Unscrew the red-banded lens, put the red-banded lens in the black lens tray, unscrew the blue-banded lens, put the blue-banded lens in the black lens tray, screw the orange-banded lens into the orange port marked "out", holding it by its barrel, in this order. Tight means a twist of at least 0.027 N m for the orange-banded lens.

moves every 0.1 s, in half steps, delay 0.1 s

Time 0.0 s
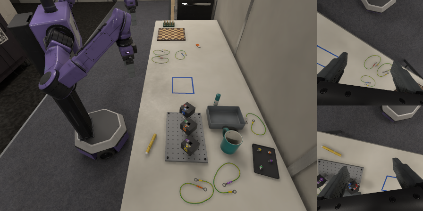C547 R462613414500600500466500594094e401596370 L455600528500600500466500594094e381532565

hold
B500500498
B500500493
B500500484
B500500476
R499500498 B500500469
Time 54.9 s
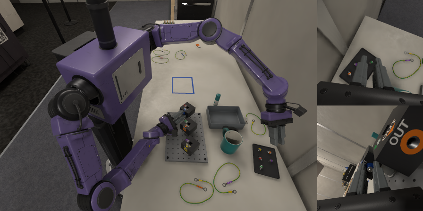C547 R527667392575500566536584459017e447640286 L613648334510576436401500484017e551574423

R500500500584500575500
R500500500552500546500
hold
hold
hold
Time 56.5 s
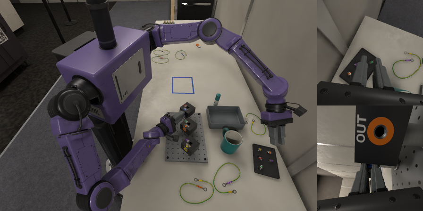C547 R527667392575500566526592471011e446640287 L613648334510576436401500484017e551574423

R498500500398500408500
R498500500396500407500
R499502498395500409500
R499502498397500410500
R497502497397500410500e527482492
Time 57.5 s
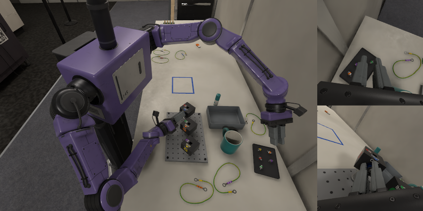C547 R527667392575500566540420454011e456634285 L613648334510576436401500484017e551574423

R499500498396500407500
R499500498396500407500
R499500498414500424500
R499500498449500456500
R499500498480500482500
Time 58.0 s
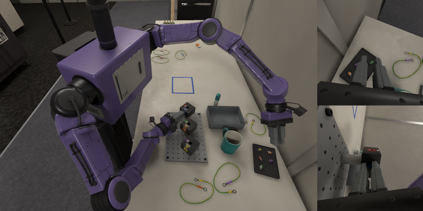C547 R527667392575500566476407527011e462630284 L613648334510576436401500484017e551574423

hold
hold
hold
R499500498500500500506
hold
hold
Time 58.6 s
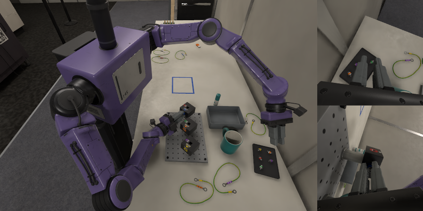C547 R527667392575500566468412535017e463629285 L613648334510576436401500484017e551574423

hold
R500498500520500518500
R500498502552500546500
R500498502583500573500
R500500502598500587500
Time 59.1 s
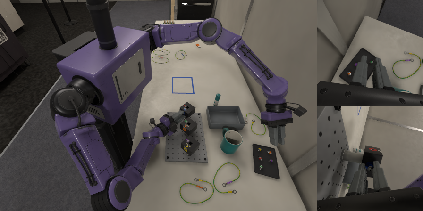C547 R527667392575500566478406525017e461630284 L613648334510576436401500484017e551574423

R500500500603500590500
R500500500602500592500
R500500500602500592500
R500500500605500591500
R500500500605500591500
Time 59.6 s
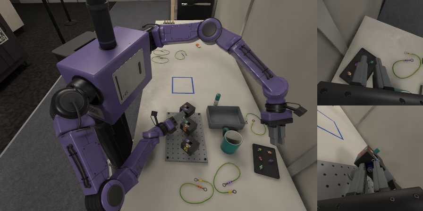C547 R527667392575500566542422454017e455634284 L613648334510576436401500484017e551574423

R500500500603500590500
R500500500602500592500
R500500500602500592500
R500500500602500592500
R500500500603500590500
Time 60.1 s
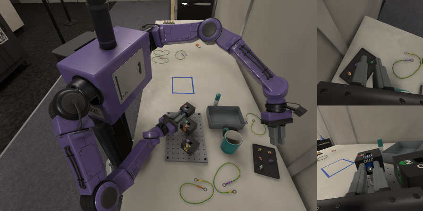C547 R527667392575500567566515426017e450638285 L613648334510576436401500484017e551574423

R500500500603500590500
R500500500604502593500
R500500500604500593500
R500500500602500592500
R500500500584500575500
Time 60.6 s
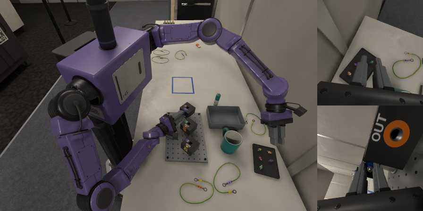C547 R527667392575500566524593473017e446641287 L613648334510576436401500484017e551574423

R500500500550500546500
hold
hold
hold
R500500500500500500500
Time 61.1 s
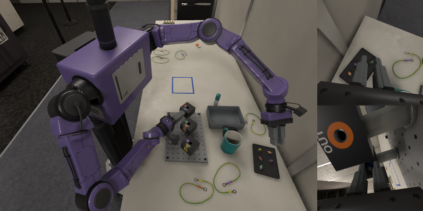C547 R527667392575500567491599510017e445642287 L613648334510576436401500484017e551574423

hold
hold
R500500500500500500491
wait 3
R500500500482500483500
R500500500448500454500
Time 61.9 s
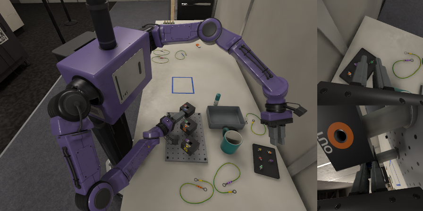C547 R527667392575500567491599510011e445642287 L613648334510576436401500484017e551574423

R500500500417500427500
R498500500402500413500
R498500500400500408500
R498500500398500408500
R498500500398500408500
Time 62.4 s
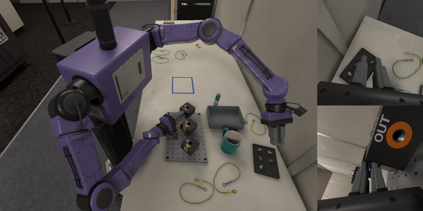C547 R527667392575500566538582457011e447640286 L613648334510576436401500484017e551574423

R498500500397500410500
R498500500397500410500
R498500500398500408500
R499500498396500407500
R497500497396500407500
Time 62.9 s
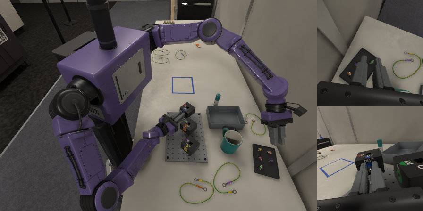C547 R527667392575500566566492425011e451637285 L613648334510576436401500484017e551574423

R497500497395500409500
R499500498397500410500
R499500498397500410500
R499500498398500408500
R499500498396500407500
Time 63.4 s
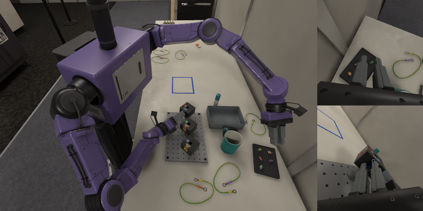C547 R527667392575500566528410468011e456634284 L613648334510576436401500484017e551574423

R499500498395500409500
R499500498415500427500
R499500498449500456500
hold
hold
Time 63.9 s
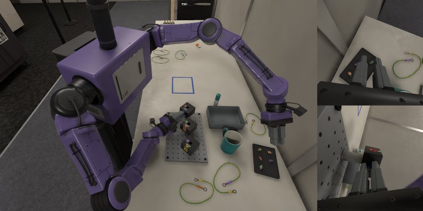C547 R527667392575500566471410533011e462630284 L613648334510576436401500484017e551574423

hold
R499500498500500500500
hold
R499500498500500500506
hold
hold
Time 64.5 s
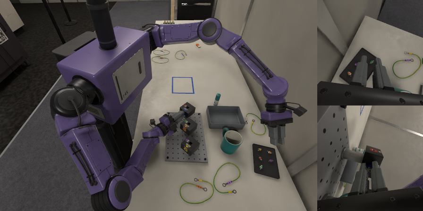C547 R527667392575500566468412536017e462630284 L613648334510576436401500484017e551574423

hold
R500498502520500518500
R500498502552500546500
R500500502583500573500
R500500500598500587500
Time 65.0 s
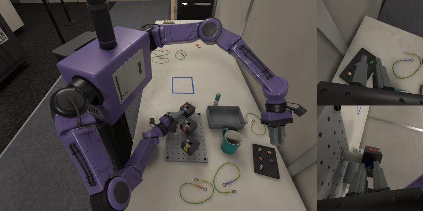C547 R527667392575500566478406525017e461630284 L613648334510576436401500484017e551574423

R500500500603500590500
R500500500603500590500
R500500500603500590500
R500500500602500592500
R500500500604500593500
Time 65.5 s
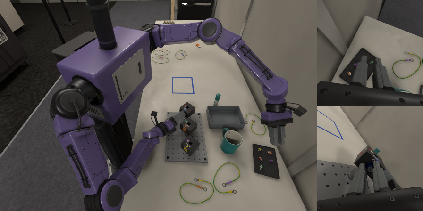C547 R527667392575500566541422453017e455635284 L613648334510576436401500484017e551574423

R500500502605500591500
R500500500603500590500
R500500500603500590500
R500500500602500592500
R500500500602500592500
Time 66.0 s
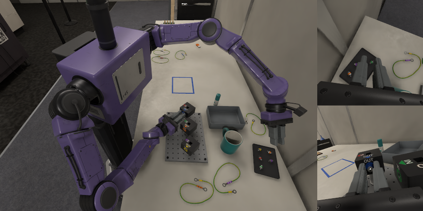C547 R527667392575500567566515426017e450638285 L613648334510576436401500484017e551574423

R500500500602500592500
R500500500604500593500
R500500500604500593500
R500500500602502592500
R500500500584500575500
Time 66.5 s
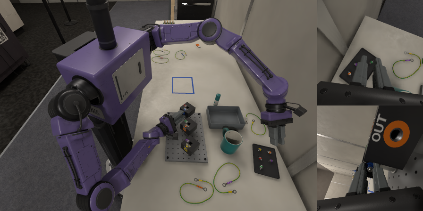C547 R527667392574500567524593473017e446641286 L613648334510576436401500484017e551574423

R500500502550500546500
R500500500
R500500500505500503500
hold
hold
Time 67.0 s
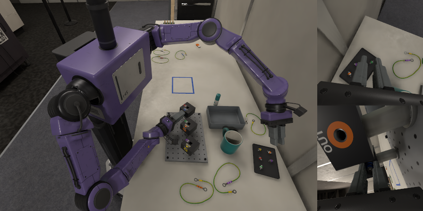C547 R527667392575500567491599510017e444642287 L613648334510576436401500484017e551574423

hold
hold
R500500500500500500491
hold
hold
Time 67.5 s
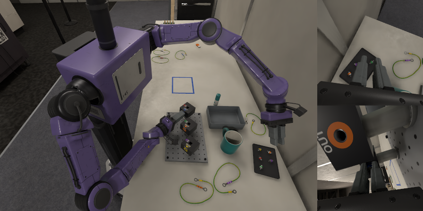C547 R527667392575500567491599511011e444642287 L613648334510576436401500484017e551574423

hold
R500500500481500485500
R500500500448500454500
R500500500417500427500
R498500500402500413500
R498500500397500410500
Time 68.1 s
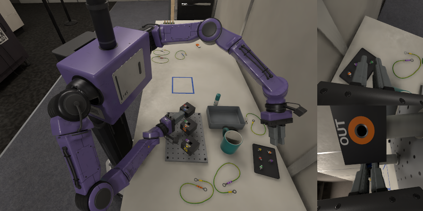C547 R527667392574500567513598486011e445641287 L613648334510576436401500484017e551574423

R498500500398500408500
R498500500398500408500
R498500500398500408500
R498500500398500408500
R496500499398500408500
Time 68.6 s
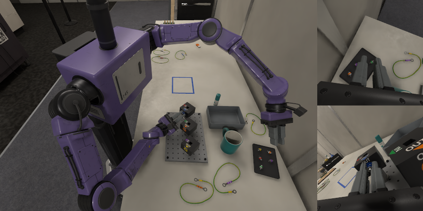C547 R527667392575500566563533429011e449639286 L613648334510576436401500484017e551574423

R496500499396500407500
R496500499396500407500
R496500499397500410500
R496500499397500410500
R496500499397500410500
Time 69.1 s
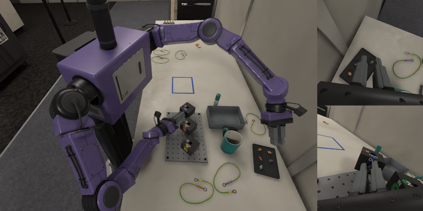C547 R527667392575500566550435443011e453636285 L613648334510576436401500484017e551574423

R496500499395498409500
R496500499395498409500
R496500499395498409500
R496500499416500425500
R496500499450500454500
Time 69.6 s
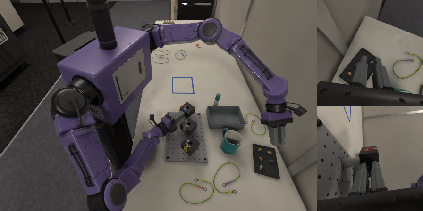C547 R527667392575500566488402514011e459632284 L613648334510576436401500484017e551574423

hold
L498498500
hold
hold
R496500499500498502506
hold
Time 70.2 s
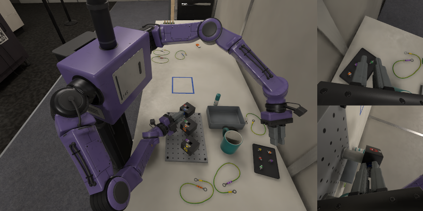C547 R527667392575500566468412535011e461630284 L613648334510576436401500484017e551574423

hold
hold
R502500500521500516500
R502500500552500546500
R500500500583500573500
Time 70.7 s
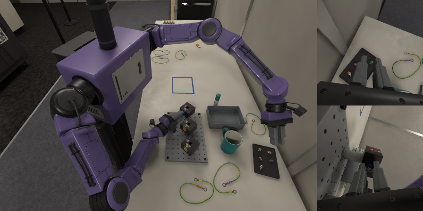C547 R526667392575500567471410533017e461630284 L613648334510576436401500484017e551574423

R500498500598500587500
R500500500603500590500
R500500500602500592500
R500500500602500592500
R500500500602500592500
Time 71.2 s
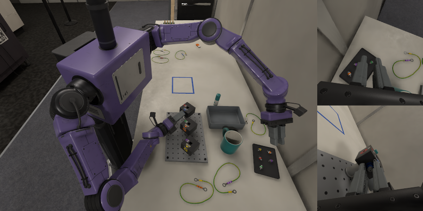C547 R527667392575500567530411466017e455634284 L613648334510576436401500484017e551574423

R500500500603502590500
R500500500603502590500
R500500502602500592500
R500498500604500593500
R500500500604500593500
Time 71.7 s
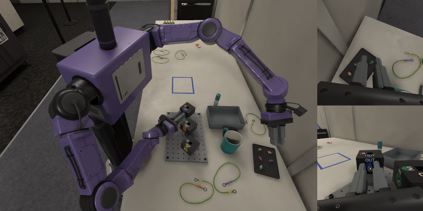C547 R527667392575500566566494425017e450638285 L613648334510576436401500484017e551574423

R500500500603500590500
R500500500603500590500
R500500500602500592500
R502500500602500592500
R500500502602500592500
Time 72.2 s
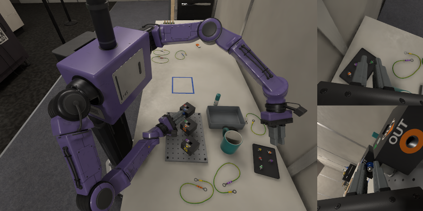C547 R527667392575500567537584459017e446640286 L613648334510576436401500484017e551574423

R500500502584500575500
R500500500552500546500
hold
hold
hold
